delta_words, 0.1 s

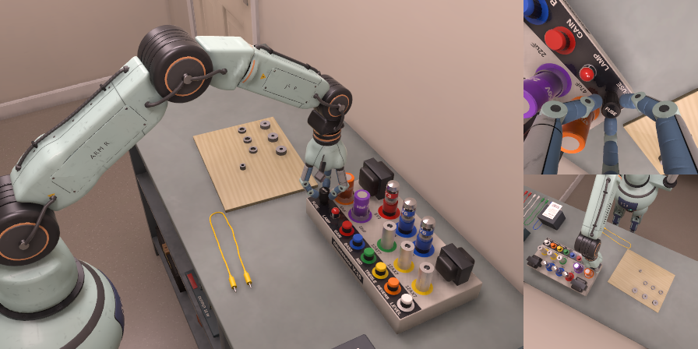R 110 860 927, 0 100 -2, -73 1 69, 27, tips 0 -21 146, 19 10 146, -19 10 147. Base. Camera 951, -3 66 75, 100 4 0

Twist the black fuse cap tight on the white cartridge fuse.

R right 1 ccw 21 close 8t500504500i496498500m505498500
